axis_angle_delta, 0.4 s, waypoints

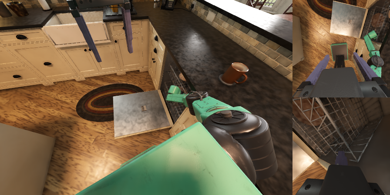R 360 -554 633, -24 -62 -75, -74 -38 55, 0. L 386 -70 1209, 0 0 -100, 0 -100 0, 80. Camera 119 -30 1362, 50 -26 -83, -46 -89 0

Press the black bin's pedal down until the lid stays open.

right position: -0.2 -0.3 -0.1; rotation: -0.41 0.53 -0.74 0.1
left position: -0.2 -0.5 0.0; rotation: 0.73 -0.67 -0.12 0.2
